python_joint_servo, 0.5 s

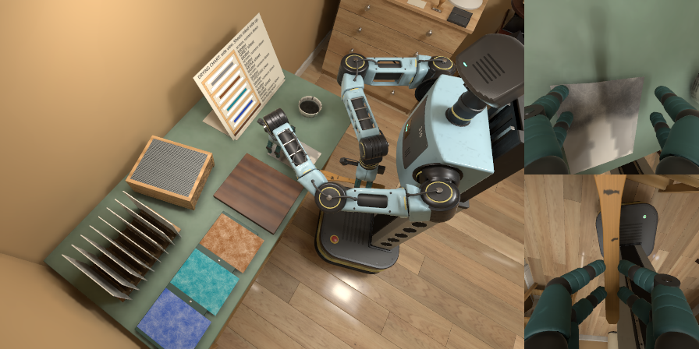R joints 86 -3 -92 111 -85 84 28, 200 99 890, -20 1 -98, -8 -100 0, 11, tips 19 -13 131, 19 14 131, -19 14 130, -19 -13 131. L joints 65 9 -62 64 74 -90 119, 526 -19 853, -11 -31 -94, -31 -89 33, 100, tips 19 58 131, 19 -58 131, -19 -58 131, -19 58 131. Torso joints 643. Base. Camera 475 648 1853, 8 -45 -89, -97 -25 4
right.servo_j([1.494, -0.052, -1.607, 1.937, -1.477, 1.475, 0.495])
right.gripper.move(0.011)
right.move_thumb(0.019, -0.013, 0.131)
right.move_index(0.019, 0.014, 0.131)
right.move_middle(-0.019, 0.014, 0.130)
right.move_ring(-0.019, -0.013, 0.131)
left.servo_j([1.140, 0.152, -1.079, 1.125, 1.295, -1.571, 2.077])
left.gripper.move(0.100)
left.move_thumb(0.019, 0.058, 0.131)
left.move_index(0.019, -0.058, 0.131)
left.move_middle(-0.019, -0.058, 0.131)
left.move_ring(-0.019, 0.058, 0.131)
torso.move(0.643)
base.move(0.000, 0.000, 0.000)

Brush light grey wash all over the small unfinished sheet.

right.servo_j([1.494, -0.051, -1.604, 1.935, -1.472, 1.477, 0.491])
right.gripper.move(0.000)
right.move_thumb(0.019, 0.011, 0.119)
right.move_index(0.019, -0.023, 0.107)
right.move_middle(-0.019, -0.021, 0.106)
right.move_ring(-0.019, 0.023, 0.106)
left.servo_j([1.129, 0.156, -1.074, 1.120, 1.301, -1.559, 2.065])
left.gripper.move(0.101)
left.move_index(0.019, -0.059, 0.132)
left.move_middle(-0.019, -0.060, 0.131)
